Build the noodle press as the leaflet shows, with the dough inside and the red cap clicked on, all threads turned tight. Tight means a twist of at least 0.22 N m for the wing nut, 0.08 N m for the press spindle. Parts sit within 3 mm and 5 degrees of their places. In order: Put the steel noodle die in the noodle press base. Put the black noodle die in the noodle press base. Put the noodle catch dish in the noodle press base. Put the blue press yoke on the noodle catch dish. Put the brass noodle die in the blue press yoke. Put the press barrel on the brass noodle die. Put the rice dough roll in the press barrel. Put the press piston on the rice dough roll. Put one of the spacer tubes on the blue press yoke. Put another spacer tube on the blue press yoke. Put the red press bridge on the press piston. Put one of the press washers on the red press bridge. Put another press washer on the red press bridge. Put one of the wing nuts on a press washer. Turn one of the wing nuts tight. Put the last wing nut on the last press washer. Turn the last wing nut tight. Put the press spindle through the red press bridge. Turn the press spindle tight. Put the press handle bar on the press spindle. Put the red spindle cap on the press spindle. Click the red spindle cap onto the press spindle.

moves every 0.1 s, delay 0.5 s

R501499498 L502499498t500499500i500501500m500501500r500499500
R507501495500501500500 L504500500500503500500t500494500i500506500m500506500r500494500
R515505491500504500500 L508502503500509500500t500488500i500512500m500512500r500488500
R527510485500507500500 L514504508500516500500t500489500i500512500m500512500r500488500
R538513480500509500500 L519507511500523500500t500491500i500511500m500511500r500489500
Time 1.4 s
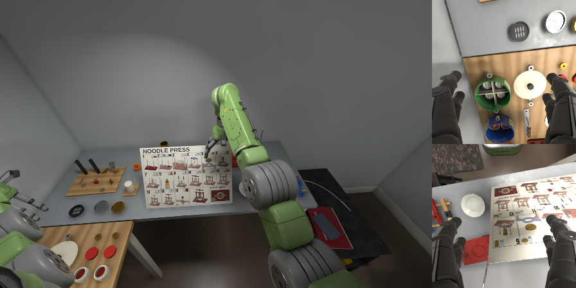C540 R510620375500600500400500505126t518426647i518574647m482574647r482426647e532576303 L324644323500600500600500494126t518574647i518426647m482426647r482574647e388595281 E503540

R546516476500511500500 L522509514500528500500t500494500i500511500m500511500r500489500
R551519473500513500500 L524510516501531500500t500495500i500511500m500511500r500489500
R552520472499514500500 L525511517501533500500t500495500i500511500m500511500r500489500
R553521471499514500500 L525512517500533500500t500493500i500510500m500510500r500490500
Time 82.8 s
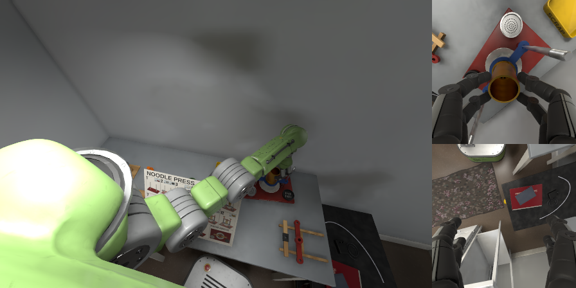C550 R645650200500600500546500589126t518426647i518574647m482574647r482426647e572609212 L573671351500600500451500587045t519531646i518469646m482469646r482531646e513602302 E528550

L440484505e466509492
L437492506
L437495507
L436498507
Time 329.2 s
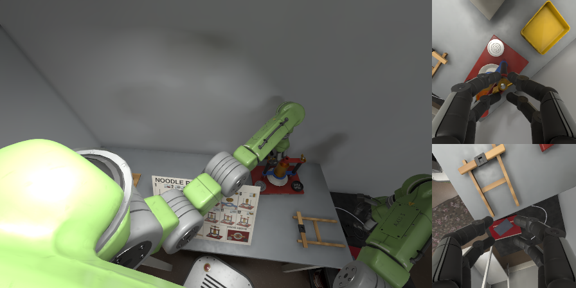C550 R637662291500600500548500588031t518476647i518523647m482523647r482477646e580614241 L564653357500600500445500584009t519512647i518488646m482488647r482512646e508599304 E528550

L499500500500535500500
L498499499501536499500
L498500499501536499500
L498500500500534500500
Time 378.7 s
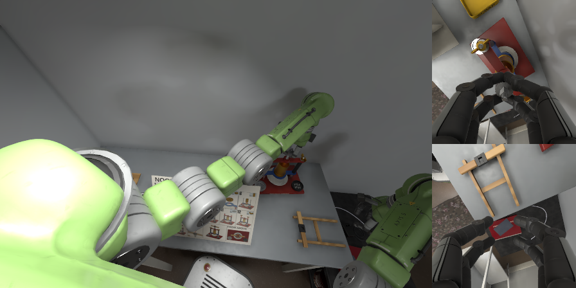C550 R637661291500600500548500588031t518476647i518523647m482523647r482477646e580614241 L583644357500600499567500574000t520505645i518494646m482495645r482505646e523592309 E528550

L498499500500519499500i500525486m500522487r500473485
L498499500500508500500m500522487
hold
Le501507501
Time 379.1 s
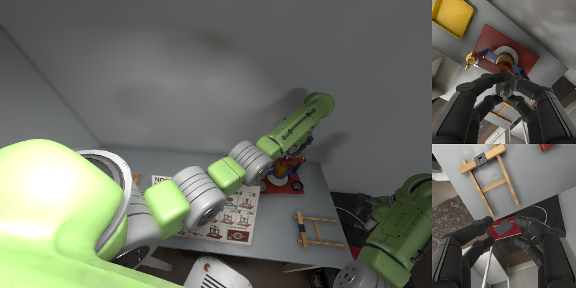C550 R637661291500600500548500588031t518476647i518523647m482523647r482477646e580614241 L583644357499600500593501536000t520504645i518494646m482496645r482506646e523593309 E528550

Le501509501
hold
R497500500500499500500t500497500i500503500m500503500r500497500
R492504499500494500500t500493500i500507500m500507500r500493500 L498498499t499493496i500517491m500514492r500481490
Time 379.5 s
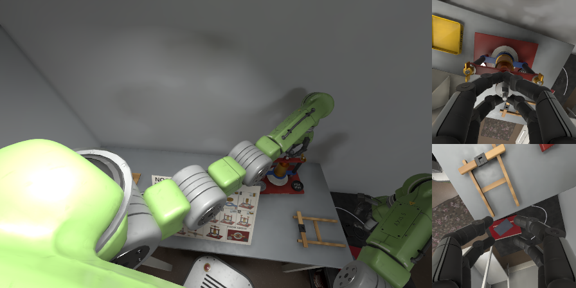C550 R637661291500600500548500588031t518476647i518523647m482523647r482477646e580614241 L583644357500600500599500514000t520503645i518493646m482497645r482507647e523593310 E528550

R485510500500488500500i500507500 Lt499506500i500501498m500498499r500498497
R478518503500481500500 Lt499514501i500490500m500486501r500510499
R473523508500474500500 Lt499514502i500489501m500485502r500511500
R472527515500469500500 L498498499t499511502i500488501m500485502r500512501
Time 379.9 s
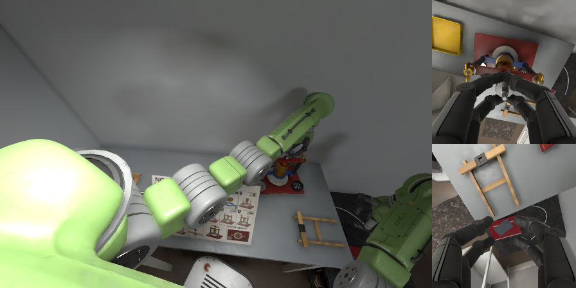C550 R637661291500600500548500588031t518476647i518523647m482523647r482477646e580614241 L583644357500600500599500514000t520503645i518493646m482497645r482507647e523593310 E528550

R474528523500467500500 L498497499t500504501i500494501m500493501r500507501
R477528531501467500500 L498489499i500498500m500498500r500502500
R480527536501467500500 L497479499500499500500m500501500
R482524535501466500500 L493467499500497500500r500499500
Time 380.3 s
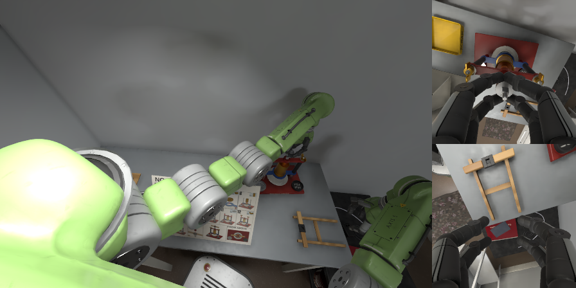C550 R630667292500600500529500596044t518470647i518530647m482530647r482470646e574618239 L583644357500600500599500514007t519512645i518489646m482490645r482511645e523593309 E528550

R482521531501466500500 L484462499500494500500
R481516520501466500500 L465476499500487500500t500499500
R480512508501466499500 L447497498499479500500
R478506494501467499500e489501491 L437510497499475500500e458516489
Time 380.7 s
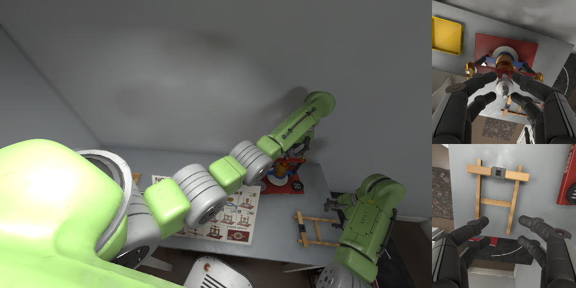C550 R621679303500600500482500598045t518470647i518530647m482530647r482470646e573621244 L583641357500600500599500514022t519519647i518481647m482480647r482519646e524592309 E528550

R477500481501467500500 L436512498499475501500
R476495467501466500500 L437513498499475501500
R476495458500467500500 L438515497499474501500
R479495459500471500500 L439513498499474501500
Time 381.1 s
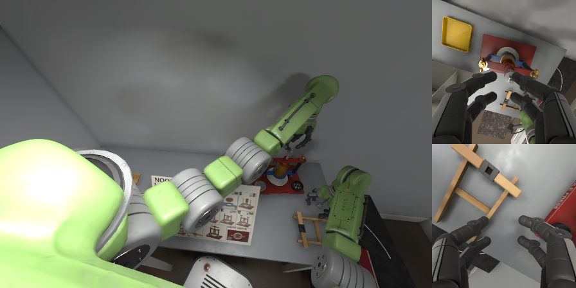C550 R613688313499600499437500578045t518470647i518530647m482530647r482470646e571621248 L573630357500600501596500527022t519519647i518481647m482481647r482519647e515594308 E528550

R482500466499476500500 L439514499499474501500
R489509479499485500500 L439515500499474501500
R496515492 L439515499499475501500
R499511499 L439514499500475501500
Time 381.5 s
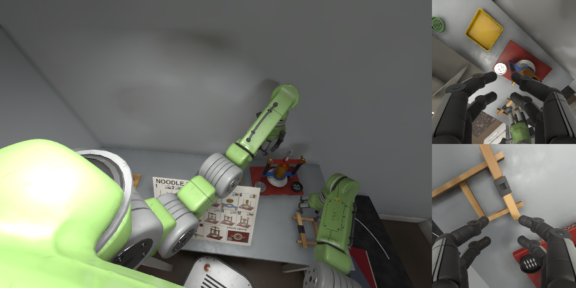C550 R604690304500600501408500539045t518470647i518530647m482530647r482470646e563625235 L549638357501600500580499559021t519518647i518481647m482481647r482519647e498602301 E528550

R500504500500500500500 L439514499500474501500
L439514499499474501500
L439514498499474501500
L442513497500476501500
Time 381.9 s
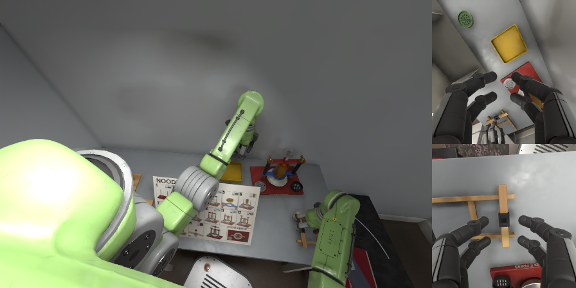C550 R599692293500600500401500510045t518470647i518530647m482530647r482470646e558627227 L524643357501600500554499584021t519518647i518481647m482481647r482518647e483607295 E528550

L449511498500479501500
L460509499500483501500
L472506499500488501500
L485503499500494501500
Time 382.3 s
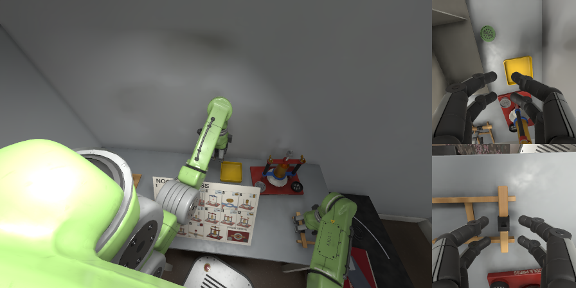C550 R599694293500600500401500510045t518470647i518530647m482530647r482470646e558627227 L499649357501600500520500598021t519518647i518481647m482481647r482519647e472611287 E528550

R500500499
hold
L500499498500500500500
R500501499t500503500i500497500m500497500r500503500
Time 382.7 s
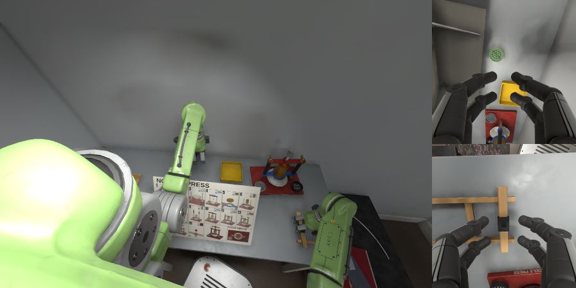C550 R599694293500600500401500510045t518470647i518530647m482530647r482470646e559627227 L480653357501600500491500600021t519518647i518481647m482481647r482519647e467614284 E528550

R500507499t500505500i500495500m500495500r500505500
R500514498t500505500i500495500
R500520498t500505500i500495500m500495500r500505500
R500521499t500505500i500495500m500495500r500505500
